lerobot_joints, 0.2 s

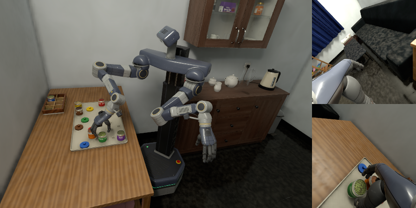R joints 32 95 -106 96 56 -79 103, 546 -170 76, 0 0 -100, 85 -52 0, 65, tips 15 7 125, 24 87 126, 6 87 126, -10 40 66, -21 39 60. L joints -20 61 66 116 -46 -94 -36, 421 416 145, 0 -1 -100, -77 -64 0, 96, tips 15 12 123, 21 -106 124, 4 -106 125, -13 -107 122, -28 -104 102. Torso joints 517. Base. Camera 1164 498 817, -77 -39 -50, -50 86 9
{"right_j1.pos": 32.3, "right_j2.pos": 95.3, "right_j3.pos": -106.1, "right_j4.pos": 95.6, "right_j5.pos": 56.2, "right_j6.pos": -79.1, "right_j7.pos": 102.6, "right_grip.pos": 68, "right_thumb_x.pos": 14.9, "right_thumb_y.pos": 6.8, "right_thumb_z.pos": 124.5, "right_index_x.pos": 24.2, "right_index_y.pos": 87.0, "right_index_z.pos": 125.5, "right_middle_x.pos": 6.3, "right_middle_y.pos": 86.8, "right_middle_z.pos": 125.6, "right_ring_x.pos": -10.0, "right_ring_y.pos": 39.9, "right_ring_z.pos": 66.1, "right_little_x.pos": -21.1, "right_little_y.pos": 38.7, "right_little_z.pos": 59.8, "left_j1.pos": -19.6, "left_j2.pos": 61.4, "left_j3.pos": 65.5, "left_j4.pos": 116.3, "left_j5.pos": -46.1, "left_j6.pos": -94.4, "left_j7.pos": -36.4, "left_grip.pos": 100, "left_thumb_x.pos": 15.0, "left_thumb_y.pos": 12.0, "left_thumb_z.pos": 123.1, "left_index_x.pos": 21.1, "left_index_y.pos": -105.7, "left_index_z.pos": 124.2, "left_middle_x.pos": 4.0, "left_middle_y.pos": -106.2, "left_middle_z.pos": 125.3, "left_ring_x.pos": -12.5, "left_ring_y.pos": -106.9, "left_ring_z.pos": 121.5, "left_little_x.pos": -28.1, "left_little_y.pos": -104.4, "left_little_z.pos": 102.2, "t1.pos": 517.3, "forward.pos": 0.0, "left.pos": 0.0, "turn_left.pos": 0.0}

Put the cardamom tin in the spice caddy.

{"right_j1.pos": 31.9, "right_j2.pos": 93.5, "right_j3.pos": -107.3, "right_j4.pos": 94.9, "right_j5.pos": 54.3, "right_j6.pos": -78.4, "right_j7.pos": 103.4, "right_grip.pos": 68, "right_thumb_x.pos": 15.0, "right_thumb_y.pos": 6.5, "right_thumb_z.pos": 124.5, "right_index_x.pos": 24.1, "right_index_y.pos": 87.2, "right_index_z.pos": 125.5, "right_middle_x.pos": 6.3, "right_middle_y.pos": 87.0, "right_middle_z.pos": 125.6, "right_ring_x.pos": -10.1, "right_ring_y.pos": 40.1, "right_ring_z.pos": 65.9, "right_little_x.pos": -21.2, "right_little_y.pos": 39.1, "right_little_z.pos": 59.4, "left_j1.pos": -19.6, "left_j2.pos": 61.4, "left_j3.pos": 65.5, "left_j4.pos": 116.3, "left_j5.pos": -46.2, "left_j6.pos": -94.4, "left_j7.pos": -36.4, "left_grip.pos": 100, "left_thumb_x.pos": 15.0, "left_thumb_y.pos": 12.0, "left_thumb_z.pos": 123.1, "left_index_x.pos": 21.1, "left_index_y.pos": -105.7, "left_index_z.pos": 124.2, "left_middle_x.pos": 4.0, "left_middle_y.pos": -106.2, "left_middle_z.pos": 125.3, "left_ring_x.pos": -12.5, "left_ring_y.pos": -106.9, "left_ring_z.pos": 121.5, "left_little_x.pos": -28.1, "left_little_y.pos": -104.4, "left_little_z.pos": 102.2, "t1.pos": 517.3, "forward.pos": 0.0, "left.pos": 0.0, "turn_left.pos": 0.0}
